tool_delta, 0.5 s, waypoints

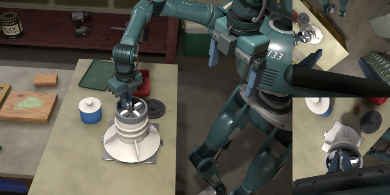R -59 821 847, 0 100 0, 76 0 65, 10. L 194 470 576, 0 100 0, 52 0 -86, 110. Base. Camera 1002, 1 68 73, 100 -1 0

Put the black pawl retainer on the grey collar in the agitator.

R501500499500500500512 L500500500 B500500500
